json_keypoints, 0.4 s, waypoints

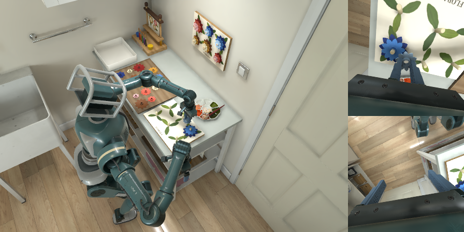R 331 -337 182, 0 1 -100, -1 100 1, 110. L 530 -4 102, 0 0 -100, -23 97 0, 21. Base. Camera 56 -840 1335, 26 57 -78, 92 -39 2
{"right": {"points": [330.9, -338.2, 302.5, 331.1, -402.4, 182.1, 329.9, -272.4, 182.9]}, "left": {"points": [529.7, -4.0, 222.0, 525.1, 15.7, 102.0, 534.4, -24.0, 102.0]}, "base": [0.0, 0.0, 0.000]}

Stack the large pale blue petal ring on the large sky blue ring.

{"right": {"points": [331.6, -338.3, 303.2, 331.8, -402.5, 182.8, 330.6, -272.5, 183.7]}, "left": {"points": [533.8, -32.9, 217.0, 529.7, -15.5, 97.0, 537.8, -50.5, 97.0]}, "base": [0.0, -0.1, 0.000]}
